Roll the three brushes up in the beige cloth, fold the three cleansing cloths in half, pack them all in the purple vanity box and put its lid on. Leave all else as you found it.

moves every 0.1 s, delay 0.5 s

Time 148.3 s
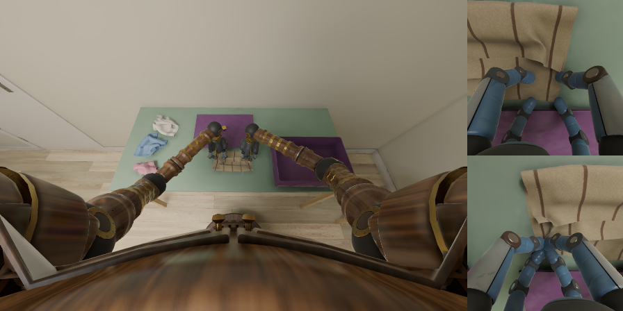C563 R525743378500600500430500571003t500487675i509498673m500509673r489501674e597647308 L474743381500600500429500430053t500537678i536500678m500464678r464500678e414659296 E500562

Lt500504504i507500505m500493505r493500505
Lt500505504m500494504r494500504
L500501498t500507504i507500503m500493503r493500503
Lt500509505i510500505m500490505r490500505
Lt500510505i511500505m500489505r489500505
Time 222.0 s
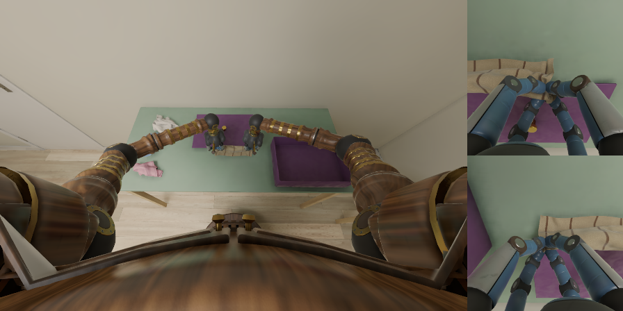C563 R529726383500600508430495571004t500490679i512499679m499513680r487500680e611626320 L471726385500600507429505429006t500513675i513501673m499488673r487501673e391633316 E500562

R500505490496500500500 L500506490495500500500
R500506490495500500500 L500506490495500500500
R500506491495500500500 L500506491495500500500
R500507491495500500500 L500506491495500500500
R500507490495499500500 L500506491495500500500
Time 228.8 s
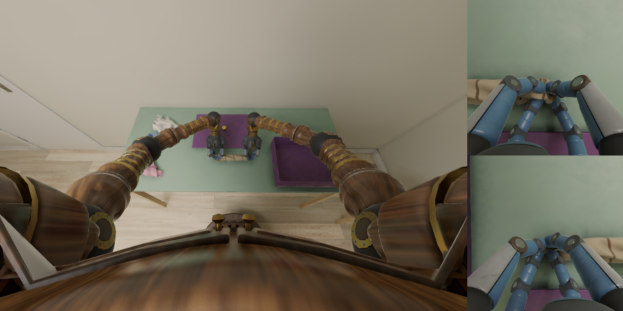C563 R529740371500590457430531564002t500492678i512498679m499513680r487500680e588631327 L471740372500590456429469436006t500513674i513501673m499488673r487501673e414635325 E500562

Rt500519487
Rt500514490i476502484m501474483r525500483
Rt500503496i490502493m501489492r511500492
Rt500494500i502502499m501501498r499500498
Rt500493501i503502500m500503499r497500499
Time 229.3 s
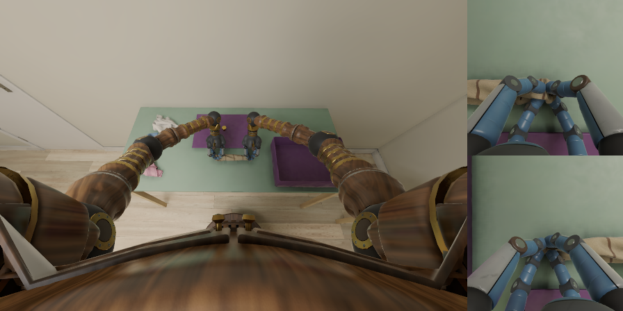C563 R529740371500590456430531564002t500492678i512498679m499513680r487500680e588631328 L471740372500590456429469436006t500513674i513501673m499488673r487501673e414635326 E500562

Rt500493502i503502500m501503499
Rt500494502i503502501m500504500r497500500
Rt500493500i507501500m500507500r493500500 Lt500493496i487499493m501512493r512499493
Rt500495500i506500500 Lt500501500i499499500m501501500r502499500
R500498499 Lt500507504i508499505m500492505r493499505
Rt500499500i503499500m500504501 Lt500511504i512498505m500487505r489499505
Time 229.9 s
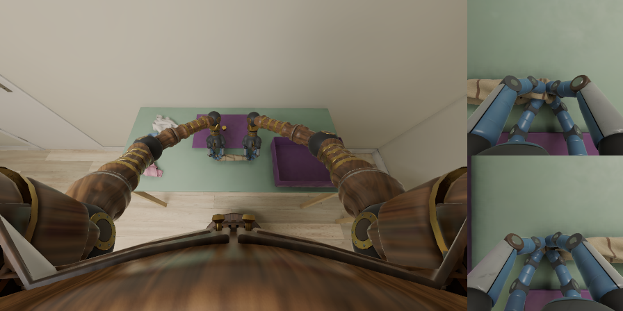C563 R529740371500590456430531564008t500487678i514499679m500514679r485500679e588631328 L471740372500590456429469436006t500513674i513501673m499488673r487501673e414635326 E500562

Rt500494500i507499500m500509501r493500500 Lt500514504i517498505m500482505r484499505
Ri506500500m500509501 L500498499t500509501i510499502m500489502r490500502
Rm500509500 Lt500503500i504500500m500495500r496500500
hold
Rm501507501 Lm500501500
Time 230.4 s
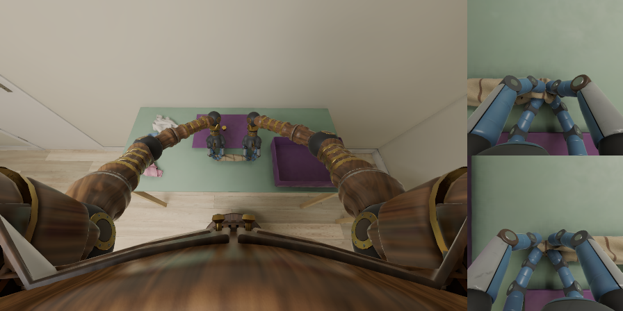C563 R529740371500590456430532564023t500478679i521501679m500521678r479500679e588631328 L471740372500590456429469436010t500516676i514501675m500486675r485501675e414635326 E500562

Rt500499500i502500500m501507502r499500500 Lt500501500i501500500m500499500r499500500
hold
R500499498t500498500i502500500m500507503r498500500 Lt500502500i502500500m500498500r498500500e504496505
L499498499
R500499499501500500500t500498500i502500500m500507503r498500500 Lt500502500i502500500m500498500r498500500
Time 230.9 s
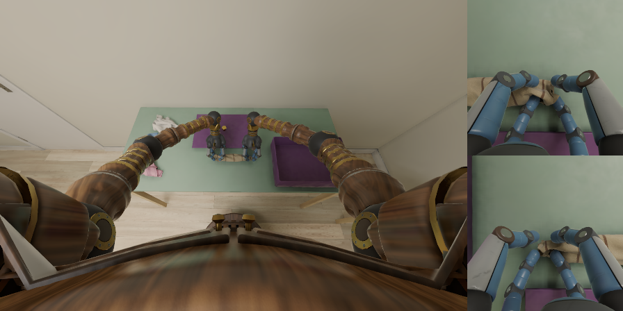C563 R529740371500590456430531564036t500472679i527500679m500527677r472500679e588631328 L471740372500590456429469436036t500528679i528500679m500472678r472500679e414635326 E500562

R499498499 L500498498501500500500
Rt500498500i502500500m500507502r498500500e496497504 Lt500502500i502500500m500498500r498500500
hold
hold
Rm499502500 L500498499
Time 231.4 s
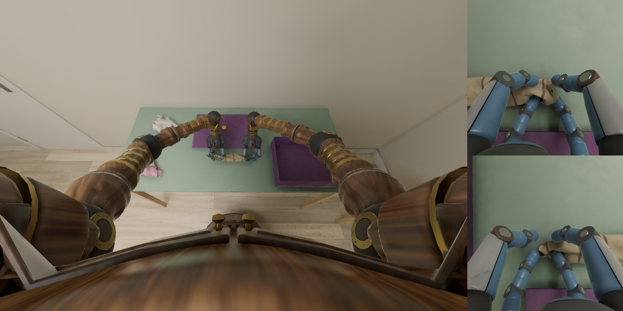C563 R529739371500590456430531564041t500471679i529500679m500531678r471500679e588630328 L471739372500590456429469436039t500529679i529500679m500471678r471500679e414634326 E500562

R500499498m499501500
Rm499500500
Rm500499500
Rm500498500
R500499499501500500500t500499500i501500500r499500500 L499499499501500500500t500501500i501500500m500499500r499500500
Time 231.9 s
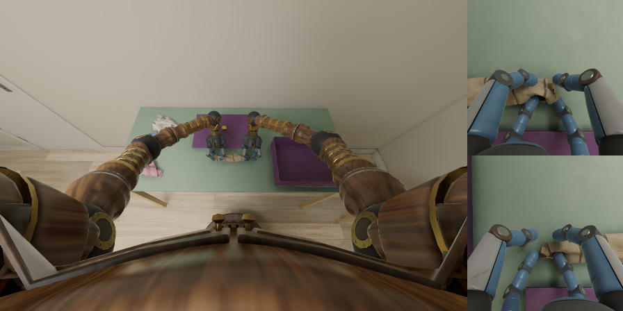C563 R529739371500590457430531565048t500468679i531500679m500535680r468500679e589630328 L471739372500590457429469436043t500532679i531500679m500469678r469500679e413634326 E500562

R500496499503500500500m501498499 L499497499502500500500
R501493498504500500500t500498500i502500500m501500499r498500500 L499493498504500500500t500502500i502500500m500498500r498500500
R502489499505500500500 L499489498505500500500r498500500
R502487499505500500500t500498500i502500500m500502500r498500500 L498487498506500500500t500502500i502500500m500498500r497500500
R503486499506500500500 L497486499506500500500r498500500
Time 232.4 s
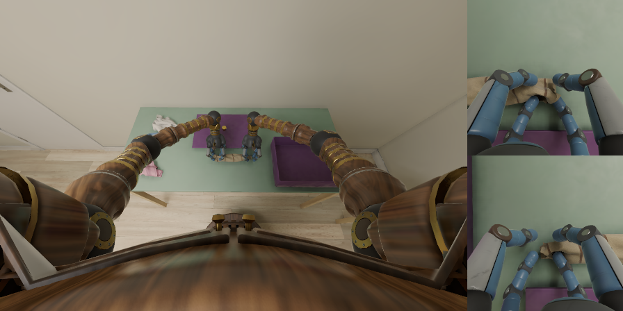C563 R529739371500590457430531565047t500468679i531500679m499535680r468500679e589630328 L471739372500590457429469436044t500532679i532500679m500468678r469500679e413634326 E500562

R503485498506500500500i502500500 L497485499506500500500i502500500m500498500
R502485497506500500500r499500500 L497485498506500500500r499500500
R501485496507500500500t500499500m500501500r499500500e515493497 L496485496506500500500t500501500r499500500
R501484494507500500500e517493496 L493484494507500500500
R502483492507499500500t500499500i501500500m500501500r499500500e517494495 L492483493508500500500t500501500i501500500m500499500r499500500e478496491
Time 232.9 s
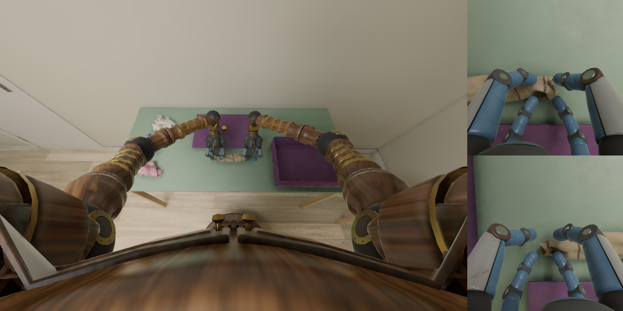C563 R530735371500593464430526567049t500466679i533500679m500534679r466500679e596629326 L470735372500593464429474434048t500534679i534500679m500466678r466500679e406634323 E500562

R501482491507500500500 L491483491507500500500
R501482491508500500500t500499500i501500500m500501500r499500500 L490482491507500500500t500501500r499500500
R500484491508500500500 L491483490507500500500
R500485491507500500500t500499500i501500500m500501500r499500500 L491485491507501500500t500501500i501500500m500499500r499500500
R501487491506500500500 L492487492506500500500
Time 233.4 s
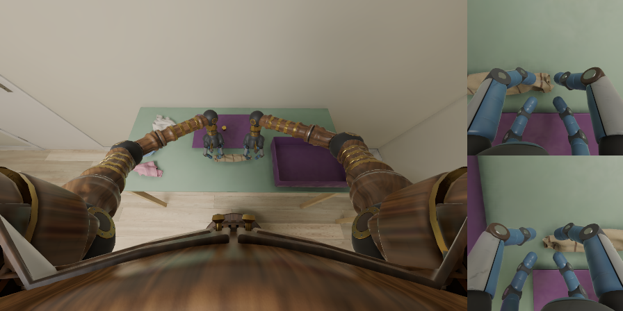C563 R531727370500597477430517570052t500464679i535500679m500535679r465500679e607626323 L468727372500597476429483431051t500535679i535500679m500465678r465500679e395633318 E500562

R501488493506500500500t500499500i501500500m500501500r498500500 L493489492506500500500t500501500i502500500m500498500r499500500
R500492495505500500500i501500500 L495492494505500500500r499500500
R500495496504500500500 L497494496504500500500
R500497497
hold
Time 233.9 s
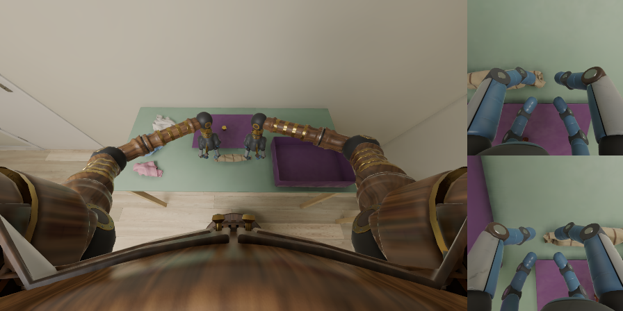C563 R531718366500600491430506571054t500463679i536500679m500536679r464500679e617624318 L463718368500600491429494430053t500537679i536500679m500464679r464500679e382632311 E500562

hold
hold
hold
B500504500
B500512500
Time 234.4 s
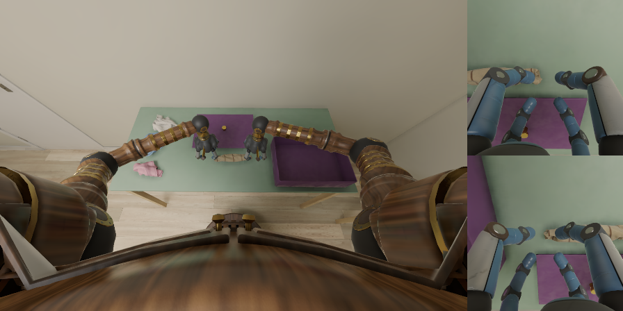C563 R531715365500600500430500571055t500462679i537500679m500537679r462500679e621623315 L461715366500600500429500429056t500537679i538500679m500462679r462500679e377632306 E500562

B500520499
B500528499
B500535500
B500542500
B500548500
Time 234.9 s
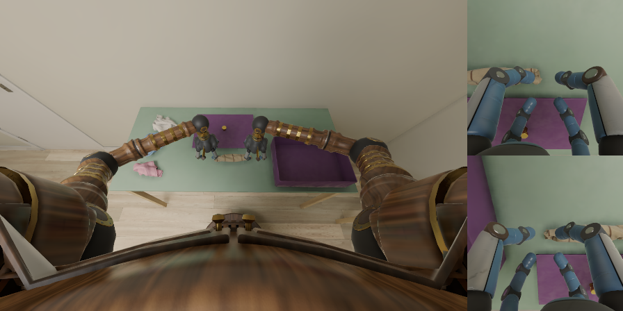C563 R531715364500600500430500571055t500462679i537500679m500537679r462500679e620623315 L461715366500600499429499429056t500537679i538500679m500462679r462500679e376632306 E500562

B500553499
B500557499
B500560499
B500563500
B500565500
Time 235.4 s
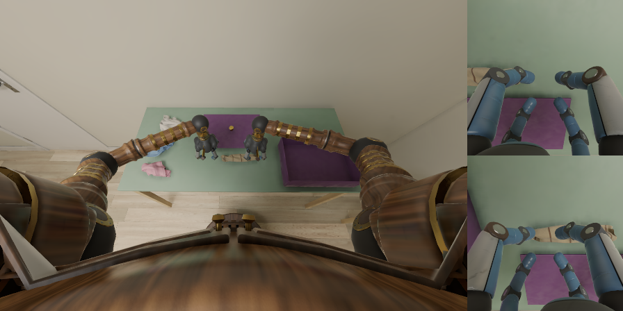C563 R531715364500600500430500571055t500462679i537500679m500537679r462500679e620623315 L460715366500600499429499429056t500537679i538500679m500462679r462500679e376632306 E500562

B500566499
B500566499
B500564499
B500562500
B500559500
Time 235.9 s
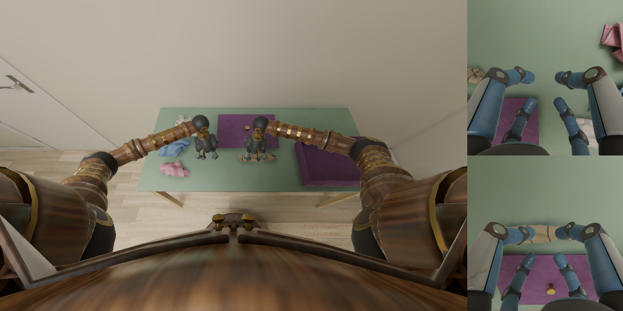C563 R531715364500600500430500571055t500462679i537500679m500537679r462500679e620623315 L461715366500600499429499429056t500537679i538500679m500462679r462500679e376632306 E500562

B500555499
B500550499
B500544500
B500538500
B499531499
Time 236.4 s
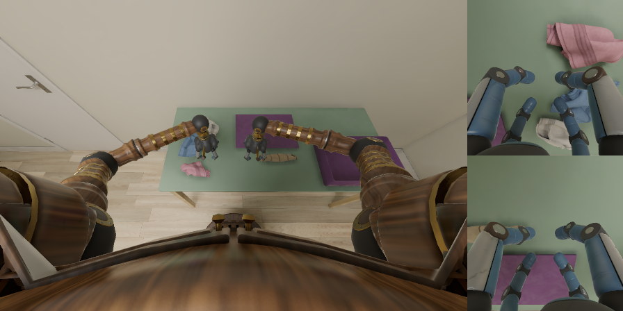C563 R531715364500600500430500571056t500462679i537500679m500537679r462500679e621623315 L461715366500600499429500429056t500537679i538500679m500462679r462500679e377632306 E500562

B499524499
B500516500
B500508500
hold
hold
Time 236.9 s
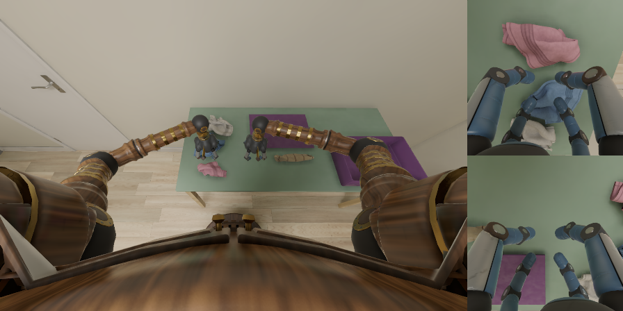C563 R532714364500600500430501571056t500462679i537500679m500537679r462500679e622623315 L462715366500600499429500429056t500537679i538500679m500462679r462500679e378632306 E500562

hold
hold
hold
L501501499500503500500t500502500i501500500m500499500r499500500
L504502498500507500500t500503500i502500500m500498500r497500500
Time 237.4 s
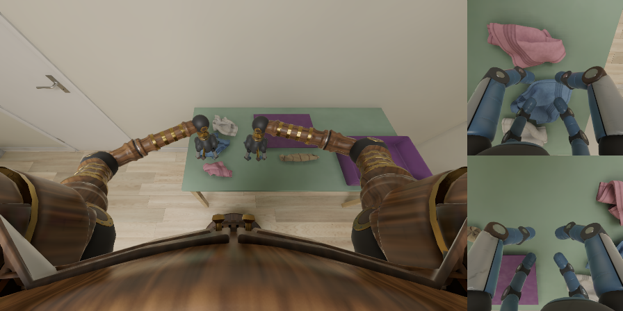C563 R532715364500600500430501571056t500462679i538500679m500537679r462500679e622623315 L462715366500600499429500429056t500537679i538500679m500462679r462500679e378632306 E500562

L509503498500510500500
L512505498501511500500t500502500i503500500m500497500r497500500
L514508497501512500500
L515509496500514500500t500502500i503500500m500497500r497500500
L517510496500514500500t500502500r498500500
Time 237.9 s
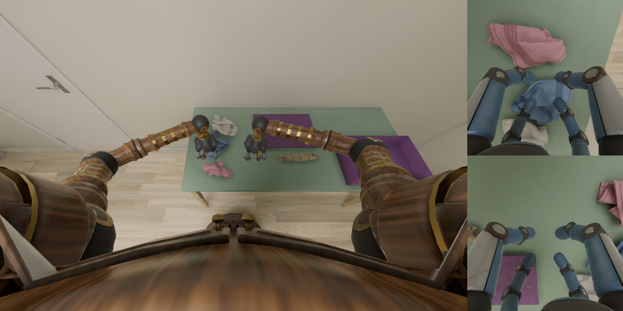C563 R531715364500600500430500571056t500462679i538500679m500537679r462500679e621623315 L461715366500600499428499431056t500538679i538500679m500462679r462500679e377632307 E500562

L518511496500514500500t500503500i502500500m500498500r498500500
L518511496500514499500r498500500
L517511497501514499500t500502500i502500500m500498500r497500500
L514512497501513500500t500502500i502500500m500498500r498500500
L512511497500512500500t500502500i503500500m500497500r498500500
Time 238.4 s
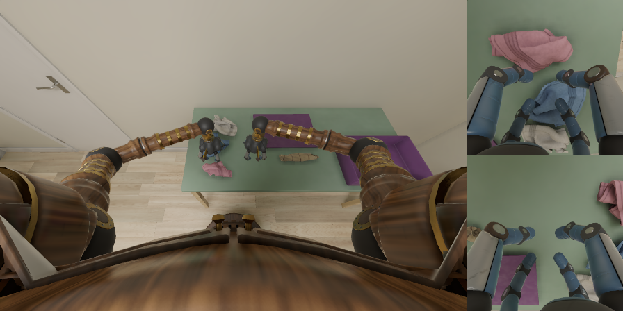C563 R531715364500600500430500571056t500462679i538500679m500537679r462500679e621623315 L468719365500600499414499448063t500541679i542500679m500458679r458500679e380631311 E500562

L510510497500510499500t500502500r498500500e509498508
L506510498501508499500
L503509499
L501509499500501500500
L501510499
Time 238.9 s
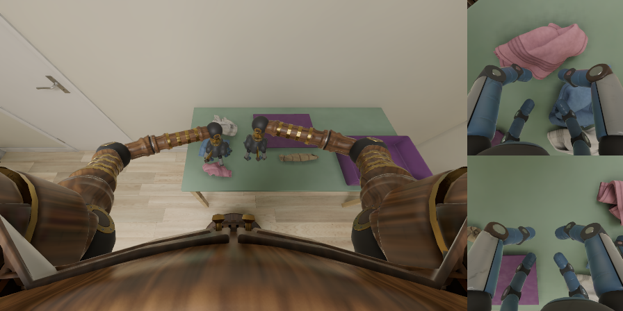C563 R531715364500600500430500571056t500462679i538500679m500537679r462500679e621623315 L477725364500600500404500472070t500545679i544500679m500456679r455500679e387631316 E500562

L500510499
L500510498
L500510499
L500509499
L500507499
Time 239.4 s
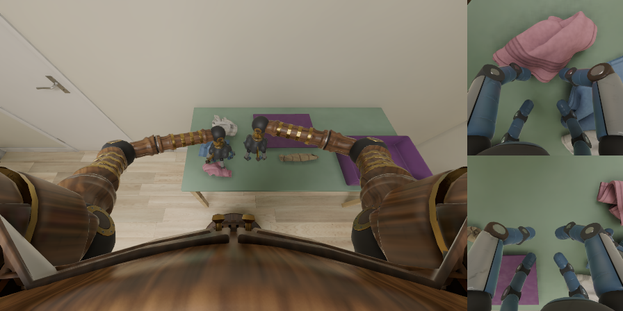C563 R531715364500600500430500571056t500462679i538500679m500537679r462500679e621623315 L480731363500600500401500484074t500547679i547500679m500453679r453500679e391631318 E500562

L500505499
L500503499
hold
Li501501500
hold
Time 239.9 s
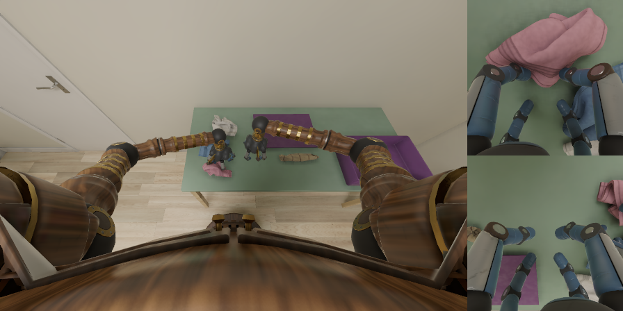C563 R531715364500600500430500571056t500462679i538500679m500537679r462500679e621623315 L480737363500600499401500484074t500547679i546500679m500453679r453500679e393633317 E500562

hold
L499500498t500497499i497500499m500503499r504500499
Lt500492498i489500497m500511497r511500497
L499500498t500486495i480500493m500520493r521500493
L499500498t500481492i473500488m500527488r528500488
L498500498t500484493i477500490m500522490r523500490
L498500497t500489497i486500495m500514495r514500495
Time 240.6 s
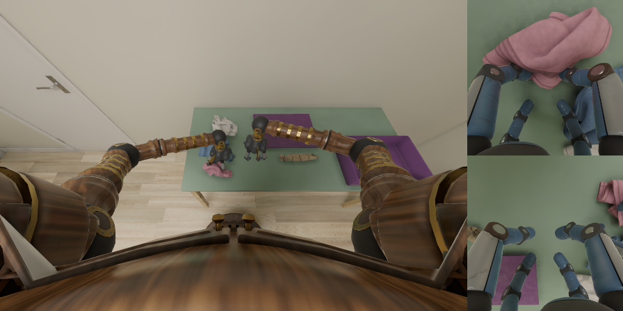C563 R531715364500600500430500571056t500462679i538500679m500537679r462500679e621623315 L480739363500600500401500484073t500547679i546500679m500454679r453500679e393634317 E500562

Li495500500m500505500r505500500
L499499498t500497501i498500502m500501502r501500502
L499499498t500499502i500500503m500499503r498500503
L499500498t500500502i502500503m500497503r497500503
L499500498t500501502i503501503m500496504r496500503
